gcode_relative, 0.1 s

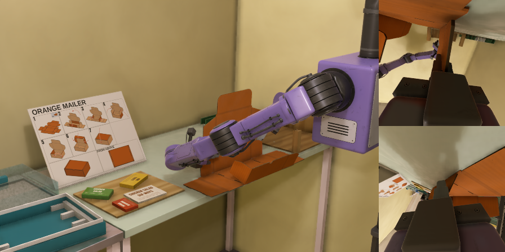R 586 -215 878, 10 69 -71, -78 -38 -49, 0. L 584 64 898, -1 -99 -17, 100 -1 1, 6. Base. Camera -596 1466 1554, 65 -70 -29, -73 -69 1

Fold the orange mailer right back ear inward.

T1 G91 G1 X-4.9 Y1.2 Z0.8 A-3.0 B-3.8 C-1.7 S0.0
T2 G91 G1 X0.0 Y0.0 Z0.0 A0.0 B0.0 C0.0 S0.0
